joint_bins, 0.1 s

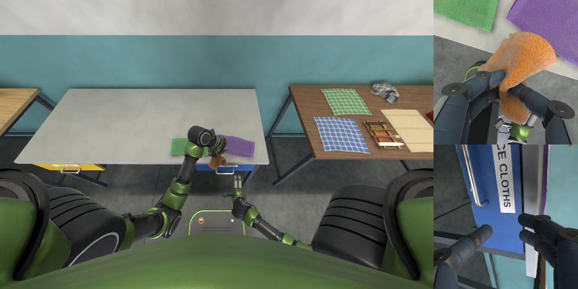R joints -49 -32 101 -29 -53 65, 358 -123 770, 94 -3 -35, 35 -1 94, 32, tips 0 -25 146, 12 23 146, -12 24 147. L joints -25 2 119 29 -90 133, 447 -4 957, 9 0 -100, 21 -98 2, 2, tips 0 10 145, 12 -8 146, -12 -9 146. Torso joints 668. Base. Head 0 60. Camera 98 -1 1657, 50 0 -87, 0 -100 0

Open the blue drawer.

119 134 114 117 131 146 65 128 128 128 128 128 128 128 128 128 128 128 128 128 128 128 0 128 128 128 128 128 128 128 128 128 128 128 128 128 128 128
